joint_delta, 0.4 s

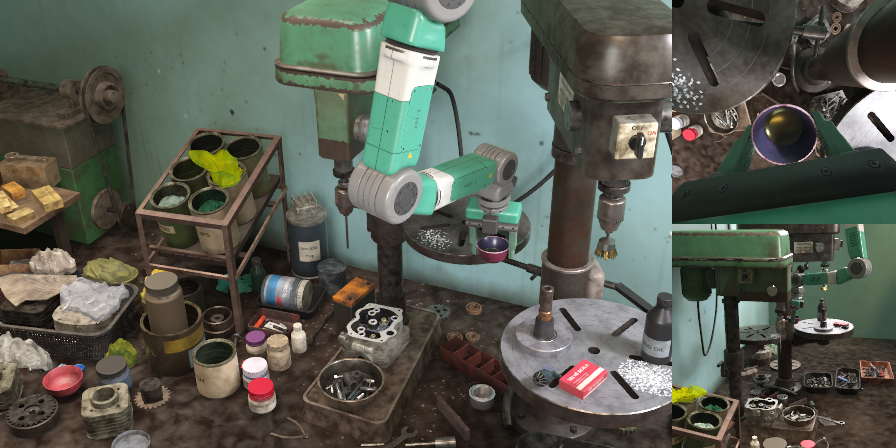R joints 15 -21 -11 103 -1 -75 -24, 275 20 496, 13 4 -99, 34 -94 1, 70. Torso joints 71. Base. Camera -1134 -771 1479, 65 58 -49, 64 -77 -5

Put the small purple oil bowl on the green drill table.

R487610394403484489681494 B500500500
